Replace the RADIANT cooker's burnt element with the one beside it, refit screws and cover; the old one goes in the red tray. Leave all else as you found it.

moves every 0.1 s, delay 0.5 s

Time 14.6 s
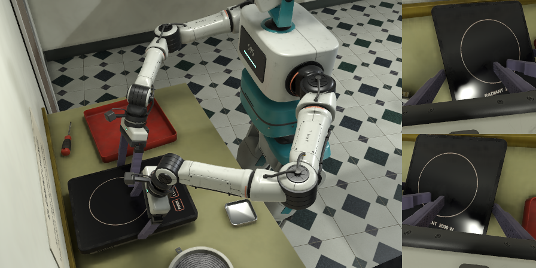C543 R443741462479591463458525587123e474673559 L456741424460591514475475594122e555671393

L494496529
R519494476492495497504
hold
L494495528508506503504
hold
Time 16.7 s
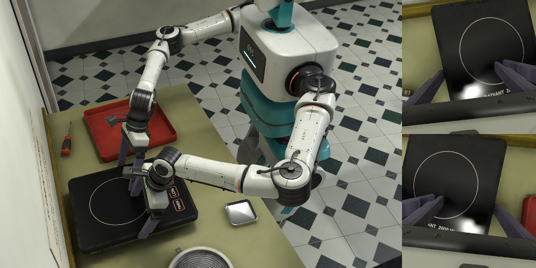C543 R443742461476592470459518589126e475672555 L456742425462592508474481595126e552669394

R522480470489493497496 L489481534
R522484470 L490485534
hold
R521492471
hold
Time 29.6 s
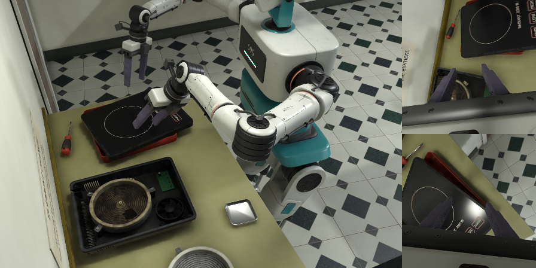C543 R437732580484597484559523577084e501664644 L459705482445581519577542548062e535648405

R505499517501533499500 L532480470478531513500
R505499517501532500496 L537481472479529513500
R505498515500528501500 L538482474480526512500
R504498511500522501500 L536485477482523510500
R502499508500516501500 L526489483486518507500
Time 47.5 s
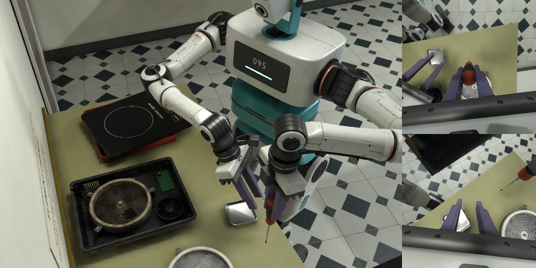C543 R542729427546586479459500409035e468678503 L546704399499600501535501406027e621646399

L499499500500500500500 B500500440
L499499500 B500500434
R500500501 B500500429
B500500425
B500500423
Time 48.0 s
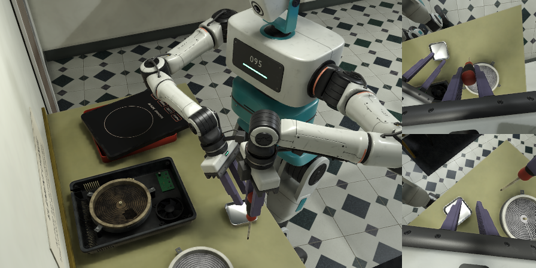C543 R529729432542586473447500415035e466678517 L529704404500600500521500402027e603646393

R500500500 B500500423
B500500424
B500500427
B500500432
B500500439
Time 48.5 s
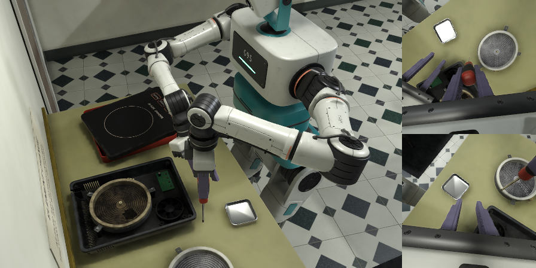C543 R505729447533586462426500433035e468678546 L497704420500600501494501400027e565646389

B500500446
B500500455
B500500465
L501500499 B500500476
R500500499 B500500487
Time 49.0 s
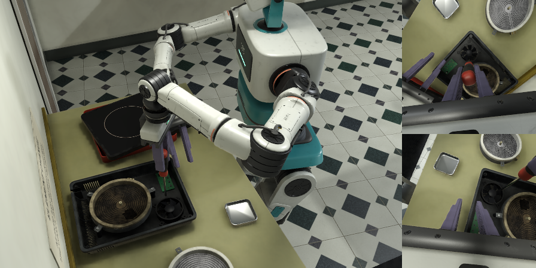C543 R487729468522586455410500455035e478678573 L472704444500600500467500405027e529646396

R501500498 L501500499
R501500499
hold
hold
R501505498 L501502499
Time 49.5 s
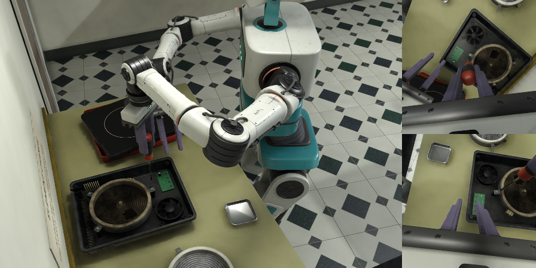C543 R480729478517586452406500467035e484678584 L463704456500600500456500410027e515646402

R501510496500499500500 L501506497
R501518496 L502510495500499500500
R501523498 L502513495
R501520499 L501511497
R500514500 L501507499
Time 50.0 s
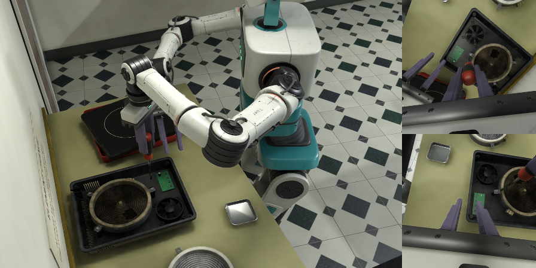C543 R481730478516586453406499466035e484678583 L464704456500600500456500410027e515646401

R500507500 L500503501
L500501501
L500500500
hold
hold
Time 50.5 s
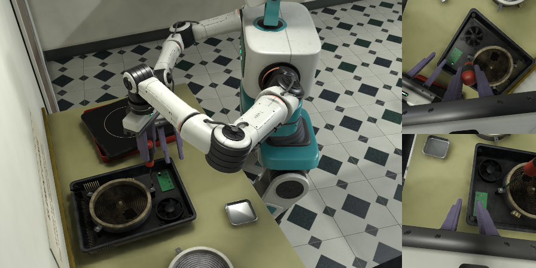C543 R481740477517586453406500466035e486683582 L464710454500600500457501410027e517649400

hold
R500504500
R500508500501499500496
R500513500
R501516500500500499495
R500515500
R499510501
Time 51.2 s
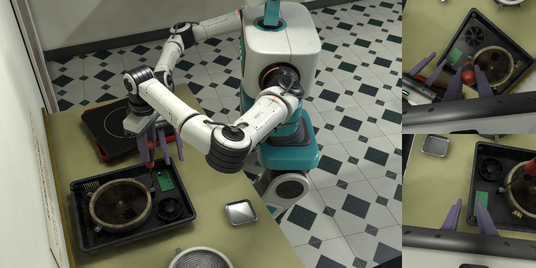C543 R481741477517586453406500466035e486684582 L464710454500600500457500410027e516649400

R500505500
hold
hold
R500500500500500500493
hold
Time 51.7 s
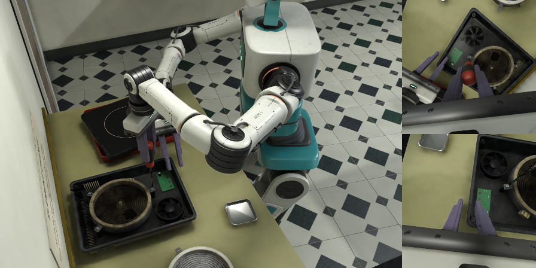C543 R481748477518587453406501465030e487687581 L464710454500600500457500410027e516649400

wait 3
R500500500500500500493
hold
R500500500500500500494
hold
R501500501500500500497
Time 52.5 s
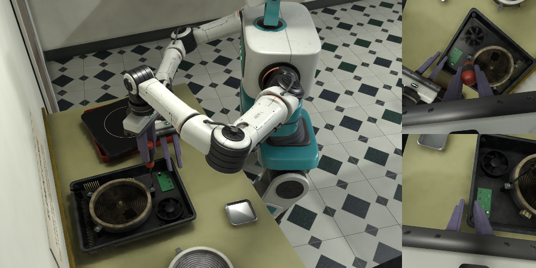C543 R481748476518587453406501465023e487687581 L464710454500600500457500410027e516649400

hold
R501500501501500500497
hold
hold
hold
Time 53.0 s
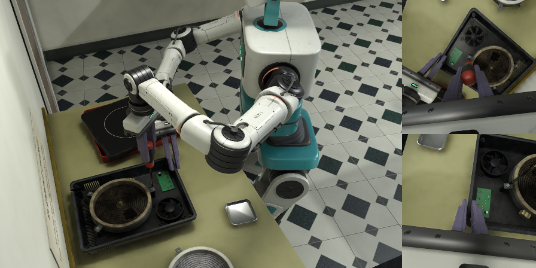C543 R481748476518587453406500465008e487687581 L464710454500600500457501410027e516649400

hold
R505500502 L503499502
R508500504 L507499503
R511500505 L510499504
R512500505 L510500504
R512500505 L509500504
R511500505 L508499503
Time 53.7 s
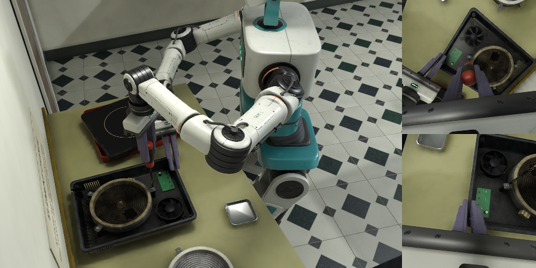C543 R481748476517587453406500466008e487687582 L465710454500600500457501410027e517649400

L505499502
hold
hold
L499502501499500500500
L498504502
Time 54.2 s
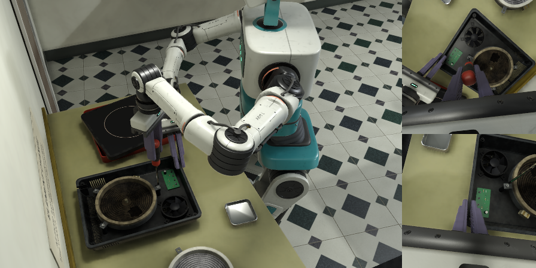C543 R486748479516587453406499467008e487687585 L470710456500600500457500410027e518649399

L498504501
L499503500
L500505500
L500507500500496500500
L500505500500478500500
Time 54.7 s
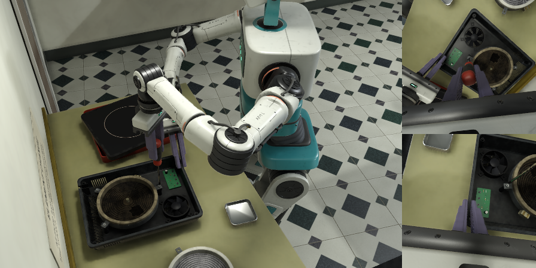C543 R486748479516587453406499467008e487687585 L470711457500600500457500410027e517649399

L500504500500459500500e501497500
L500504500500451500500e501496500
L500504500500449500500e501497500
L500503499500448500500
L500503499501448500500
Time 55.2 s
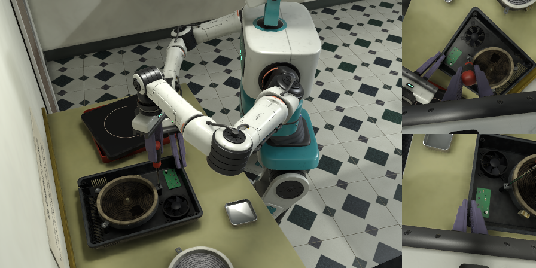C543 R486748479516587453406499467008e487687585 L469713457500600500470500405027e517650399

L500503499501448500500
L500503500500448500500
L500503500500448500500e501497500
L501503500500449500500
L501503499501449500500
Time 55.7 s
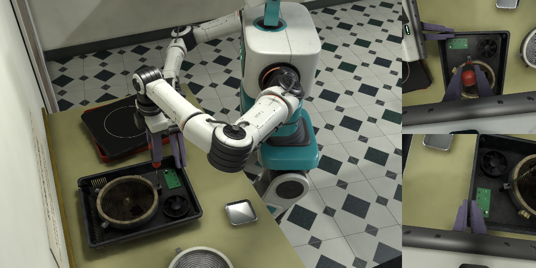C543 R486748479516587453406499467008e487687585 L469713456500600500561500420027e517649399

L501503499501448500500
L500503500500448500500e501496500
L500503500500448499500
L501503500500448500500
L501503500500448500500
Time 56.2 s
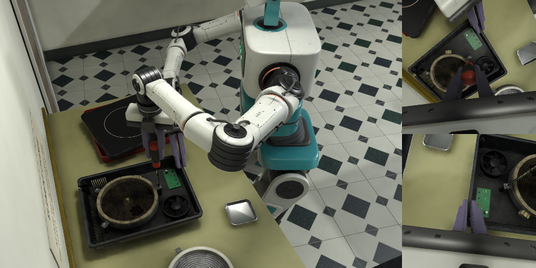C543 R486748479516587453406499467008e487687585 L469713456500600500600500505027e518648399

L501503500501448500500e502497500
L501503500501448500500
L501503500500449500500
L501503500500449500500
L501503500500448500500e502498499
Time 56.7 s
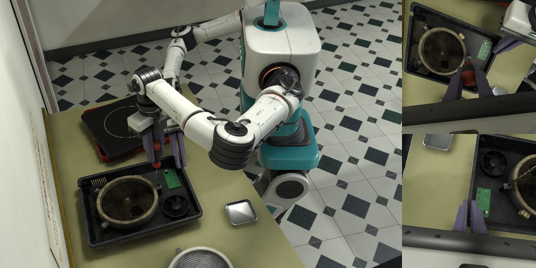C543 R486748479516587453406499467008e487687585 L469713456500600500552500586027e518646399

L501503500500448500500
L501503501500448500500
L501503501500448500500e501497500
L500503500500449500500
L500503500501449500500e501496501
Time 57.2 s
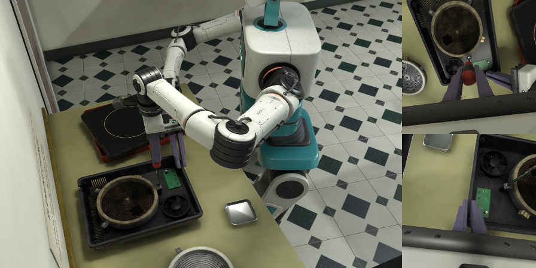C543 R486748479516587453406499467008e487687585 L469713456500600500458500591027e519645399

L500503500500448500500
L501503501500451500500
L501503500500470500500
L501503500500489500500
hold
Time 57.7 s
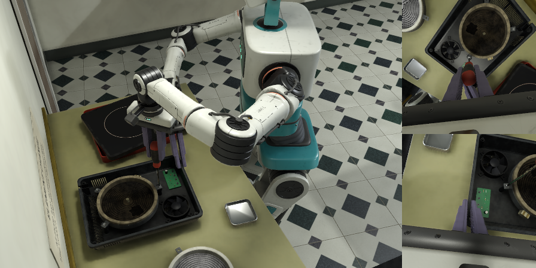C543 R486748479516587453406499467008e487687585 L469713456500600500401500517027e519643400

hold
L500499500500507500500
L500495500500515500500
L500495500500531500500
L500497500500547500500e501500499
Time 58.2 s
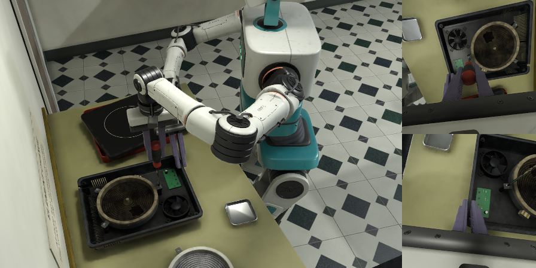C543 R486748479516587453406499467008e487687585 L469713456500600500404500471027e519642400

L500499499500554500500
L500499500500555500500
L500500500500555500500
L500500500500555500500e500501500
L500499500500555500500
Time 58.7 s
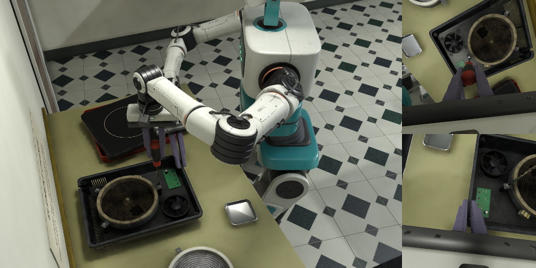C543 R486748479516587453406499467008e487687585 L469711456500600500401500516027e519643400

L499499500500555500500
L499500500500555500500
L500500500500555500500e500502499
L500499500501555500500
L500500500500555500500
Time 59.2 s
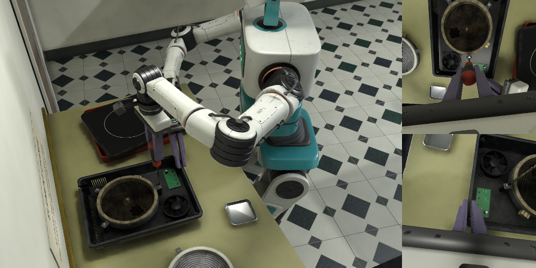C543 R486748479516587453406499467008e487687585 L469711456500600500464500593027e519644400

L500500500500555500500e500500500
L500499501500555500500
L500499501500555500500
L500500500500555500500
L501500500500555500500
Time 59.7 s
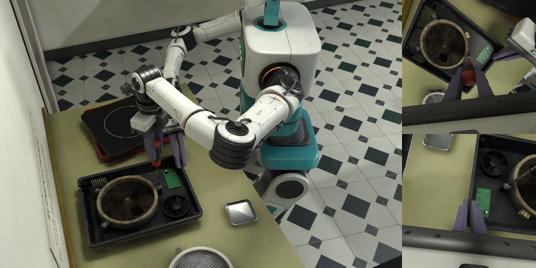C543 R486748479516587453406499467008e487687585 L469711456500600500563500578027e518646399

L501500500500555500500e500501500
L500500501500555500500
L500499501500555500500
L501500500500555500500
L501501500500551500500e500500500
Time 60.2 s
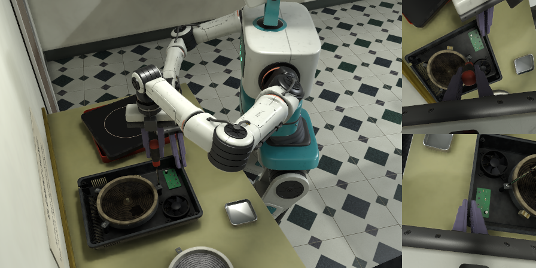C543 R486748479516587453406499467008e487687585 L469711456500600500599500484027e518648399

L500504500500531500500
L500506501
L501505500500496500500
L500503500500486500500
L500503500500468500500
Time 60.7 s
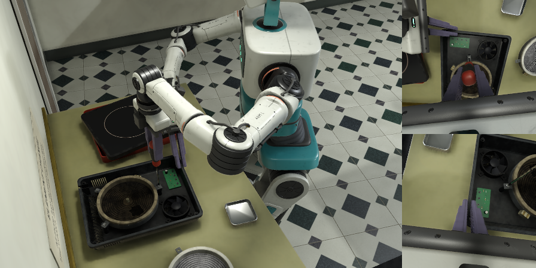C543 R486748479516587453406499467008e487687585 L469712456500600500538500408027e518649399

L500503500500452500500
L500503500500446500500e501497500
L500503499500444500500
L500503499500444500500
L501503499501444500500
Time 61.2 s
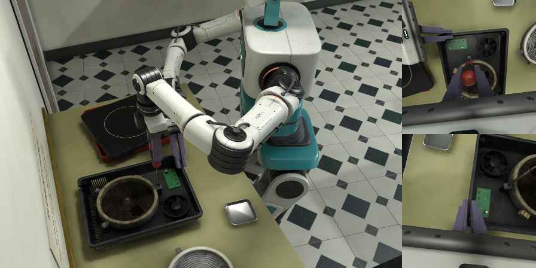C543 R486748479516587453406499467008e487687585 L469713457500600500552500414027e517649399

L501503499501444500500e502497500
L501503500500443500500
L501503500500443500500
L501503500500444500500
L501503500501444500500e501499500
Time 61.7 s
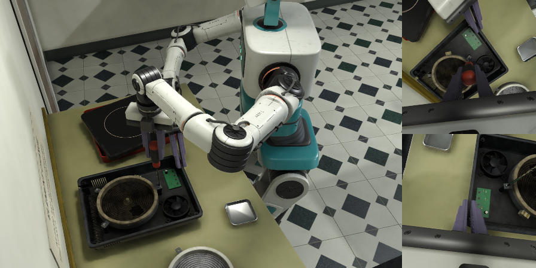C543 R486748479516587453406499467008e487687585 L469713456500600500600500500027e518648399

L501503500501444500500
L501503500501444500500e502497500
L501503500501444500500
L500503501500444500500
L500503501500444500500
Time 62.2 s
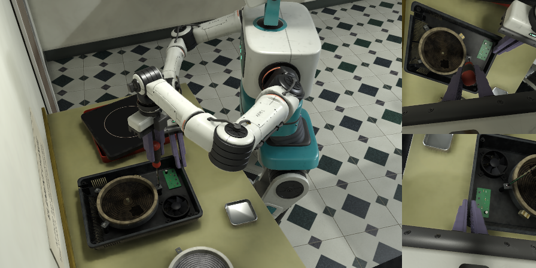C543 R486748479516587453406499467008e487687585 L469713456500600500550500587027e518647399

L500503500501443500500e502496500
L501503500501443501500
L501503501500444501500
L500503501500444500500
L499503500500444500500e500496501
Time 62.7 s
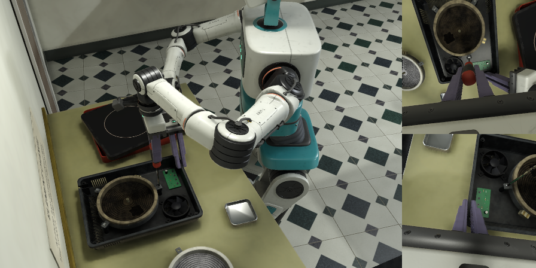C543 R486748479516587453406499467008e487687585 L469713456500600499450501587027e518645400

L500503500500448500500
L500503500500467500500
hold
L500503500500497500500
hold
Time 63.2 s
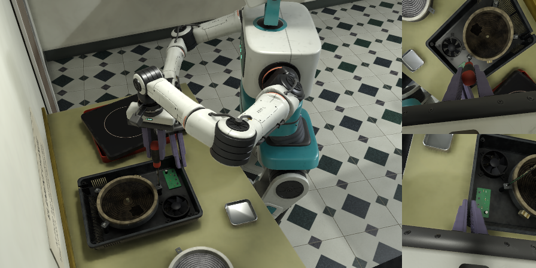C543 R486748479516587453406499467008e487687585 L469713456500600500400500500027e519643400

hold
L500499500500506501500
L500495500500515501500
L500495500500531500500
L501497500500546500500e500501500
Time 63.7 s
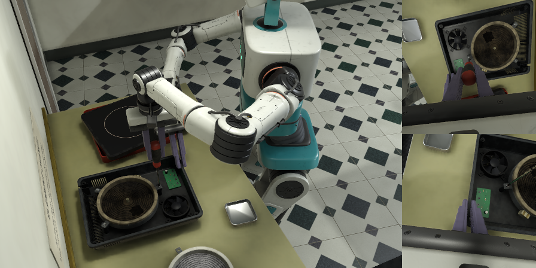C543 R486748479516587453406499467008e487687585 L469713456500600500404500471027e519643400

L500499499500553500500
L500499499500555500500
L500500500500555500500e500503499
L500500500500555500500
L500500500500555500500
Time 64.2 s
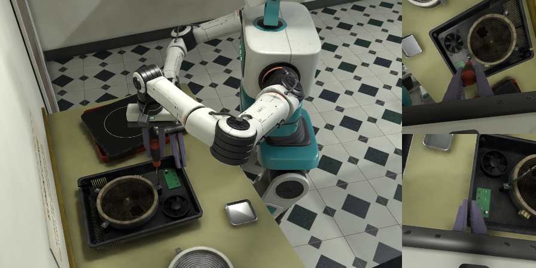C543 R486748479516587453406499467008e487687585 L469711456500600500401500516027e519643400

L500500500500555500500e500501500
L500499500500555500500
L500499500500555500500
L499500500500555500500
L499500500500555500500e499501500
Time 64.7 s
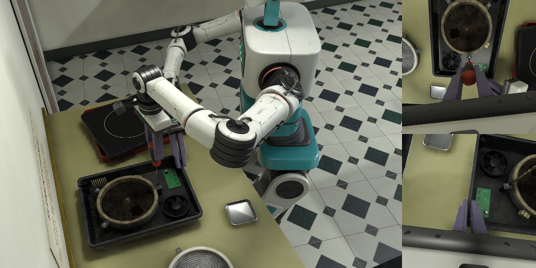C543 R486748479516587453406499466008e487687585 L469711456500600500464500593027e519645399

L500499501500555500500
L500499501500555500500
L500500500500555500500
L500500500500555500500e500501500
L501500501500555499500
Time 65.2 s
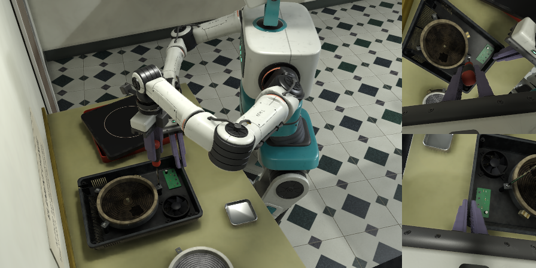C543 R486748479516587453406499466008e487687585 L469711456500600500563500578027e518647399

L501499501500555499500
L501500501500555500500
L500500500500555500500e500500500
L501500500500555500500
L500500501500551500500
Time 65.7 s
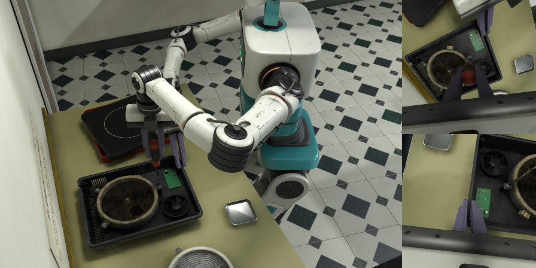C543 R486748479516587453406499466008e487687585 L469711456500600500599500484027e517648400

L501504500500532500500
L500507500500510500500
L500505500500495500500
L500503500500485500500
L500503500500468500500e501497500
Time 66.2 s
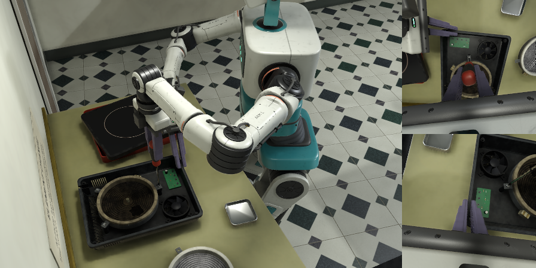C543 R486748479516587453406499466008e487687585 L469711457500600500538500408027e517649399

L500503500500453500500
L500503500500446500500
L500503499500444500500
L500503499501444500500e503496499
L500503499500444500500
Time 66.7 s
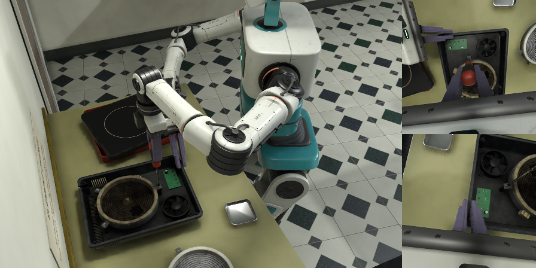C543 R486748479516587453406499466008e487687585 L469713457500600500552500415027e517649399

L501503500500443500500
L501503500500443500500
L501503500500444500500
L501503500501444500500e503497499
L501503500501444500500
